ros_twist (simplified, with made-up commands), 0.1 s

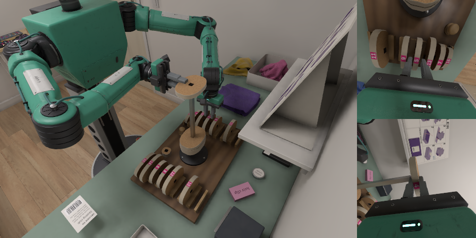R 589 -9 388, 100 0 -1, 1 0 100, 15. L 601 164 117, 0 -1 -100, -100 0 0, 24. Base. Camera 931 -480 776, -46 57 -69, 82 57 -7

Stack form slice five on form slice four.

right_twist: {linear: {x: -0.003, y: -0.001, z: -0.113}, angular: {x: 0.00, y: 0.00, z: 0.00}}
right_gripper: {position: 0.008}
left_twist: {linear: {x: -0.002, y: -0.002, z: -0.074}, angular: {x: 0.00, y: 0.00, z: 0.00}}
left_gripper: {position: 0.024}
cmd_vel: {linear: {x: 0.000, y: 0.000}, angular: {z: 0.00}}
